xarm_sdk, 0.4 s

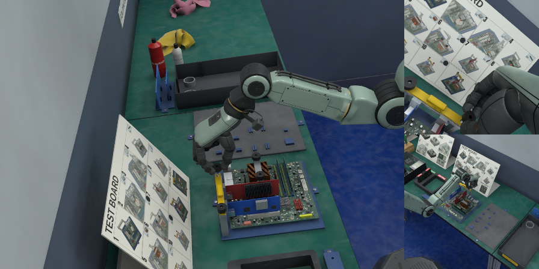R 718 107 127, -2 0 -100, 98 21 -2, 14, tips 19 38 149, 30 71 150, 8 71 150, -14 52 67. Base. Camera 490 1070 991, 20 -77 -61, -98 -16 -12
arm.set_servo_cartesian([718.3, 107.0, 127.0, -179.0, -0.2, 102.2])
arm.set_gripper_position(106)
arm.move_thumb(19.2, 37.6, 148.7)
arm.move_index(30.5, 70.7, 149.9)
arm.move_middle(8.4, 71.4, 150.1)
arm.move_ring(-14.2, 51.6, 67.4)
base.move(0.0, 0.0, 0.0)

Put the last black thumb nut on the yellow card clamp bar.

arm.set_servo_cartesian([719.2, 107.7, 120.5, -179.7, -0.1, 102.2])
arm.set_gripper_position(4)
arm.move_thumb(19.7, 52.9, 144.5)
arm.move_index(29.1, 64.3, 147.7)
arm.move_middle(7.8, 63.1, 146.6)
arm.move_ring(-14.3, 51.7, 67.4)
base.move(-0.1, 0.0, 0.0)
